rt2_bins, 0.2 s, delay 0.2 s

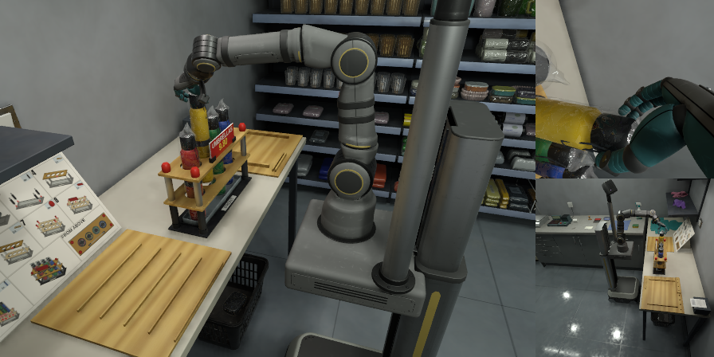R 503 -78 1218, 2 -66 -75, 100 -1 3, 49, tips 13 8 104, 18 69 105, 4 70 105. Base. Camera 15 769 1524, 27 -82 -51, -95 -31 -2

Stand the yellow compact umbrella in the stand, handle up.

0 128 128 128 128 128 128 148 128 128 128 128 128 128 128 128 128 128 128 128
